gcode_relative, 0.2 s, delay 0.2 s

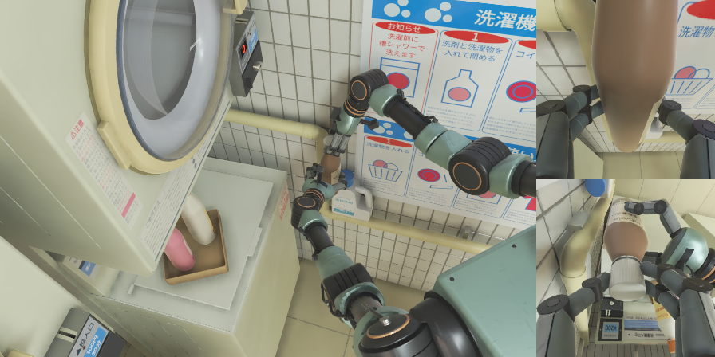R 700 4 1075, 19 34 -92, -87 49 0, 29, tips 0 -23 145, 12 23 146, -12 22 146. L 699 13 940, 62 -64 -45, -73 -68 -4, 49, tips 0 38 145, 12 -28 147, -12 -28 147. Camera -39 409 2141, 55 -16 -82, -43 -90 -12

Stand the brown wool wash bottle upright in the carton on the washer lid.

T1 G91 G1 X0.0 Y0.0 Z0.0 A0.0 B0.0 C0.0 S39.6
T1 M100 (thumb) 0.0 -4.8 0.3
T1 M100 (index) 0.0 5.0 0.3
T1 M100 (middle) 0.0 5.3 0.3
T2 G91 G1 X0.0 Y0.0 Z0.0 A0.0 B0.0 C0.0 S33.8
